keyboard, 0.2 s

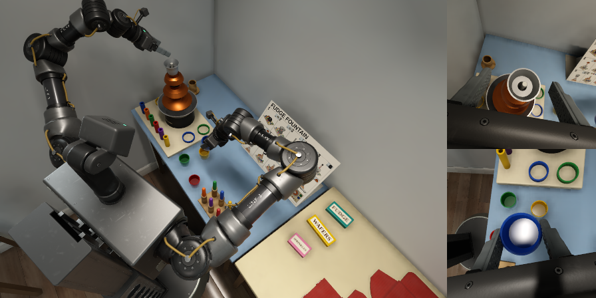R -30 889 620, -40 87 30, 60 0 80, 53. L -230 668 943, 60 71 37, 56 -4 -83, 86. Base. Camera 1867, 3 83 55, 100 -4 0

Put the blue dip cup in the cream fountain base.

R> a25 f9 w39 x8
